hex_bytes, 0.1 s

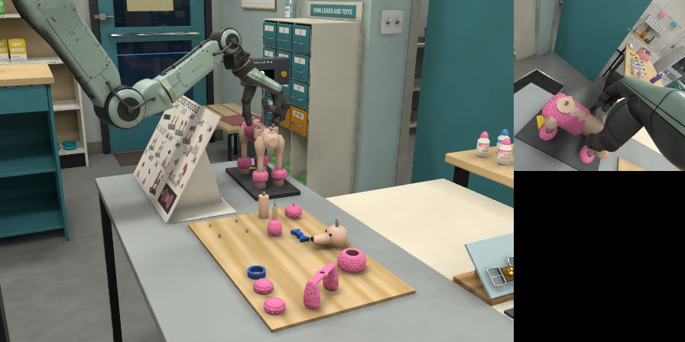R 18 344 1516, -2 100 6, 94 0 35, 63, tips 20 15 149, 31 97 150, 9 97 150, -13 49 78. Camera 1327, 0 32 95, 100 0 0

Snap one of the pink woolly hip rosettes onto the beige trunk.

8017FD7DF80080080074B800800800800800800800800800800802814
